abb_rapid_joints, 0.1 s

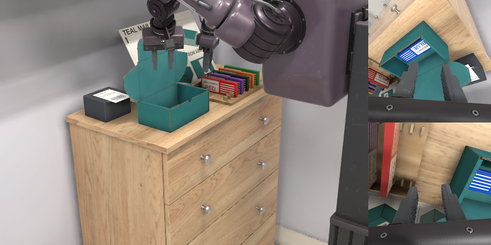R joints 103 45 -115 76 -70 11 100, 592 -315 1087, 10 4 -99, -36 93 0, 32. L joints 129 30 -123 115 -46 10 132, 499 33 1200, 30 -29 -91, 70 71 0, 32. Torso joints 889. Base. Camera -451 1144 1647, 57 -72 -40, -79 -61 -2
T_ROB_R: MoveAbsJ [102.5,44.8,-114.9,75.5,-70.1,11.2,100.3], vmax, fine, tool0;
T_ROB_R: g_MoveTo 32.2;
T_ROB_L: MoveAbsJ [129.1,30.1,-122.6,114.6,-45.9,9.6,132.0], vmax, fine, tool0;
T_ROB_L: g_MoveTo 32.0;
Set_torso [888.6];
Set_base [0.0,0.0,0.0];

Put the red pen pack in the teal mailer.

T_ROB_R: MoveAbsJ [100.3,47.7,-114.1,72.1,-70.1,9.7,106.3], vmax, fine, tool0;
T_ROB_L: MoveAbsJ [129.1,30.0,-122.6,114.5,-45.9,9.6,132.0], vmax, fine, tool0;
Set_base [0.0,0.2,0.0];
